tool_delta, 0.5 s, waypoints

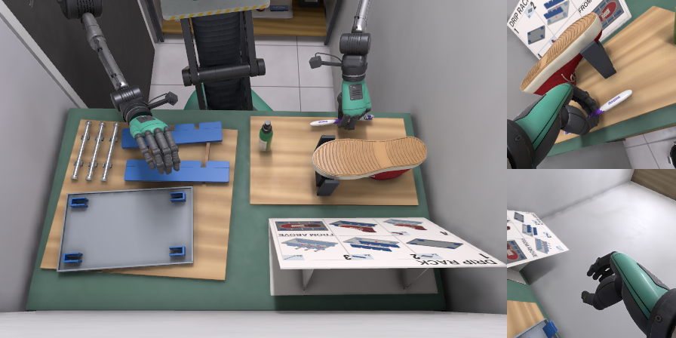R -168 726 283, 32 38 -87, 44 -87 -21, 32, tips 15 23 124, 22 70 125, 4 71 125, -13 71 121, -27 73 109. L 278 873 491, 3 100 1, -16 0 99, 7, tips 15 -36 124, 23 -58 125, 6 -59 124, -10 -43 56, -22 -42 51. Base. Camera 911, 2 93 36, 100 -3 0

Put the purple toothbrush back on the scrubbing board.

R499498500500499500501t500500500i500500500m500500500l500500500 L501496520500500500493t502482493i498510496m500508496r500500500l500500500 B500500500
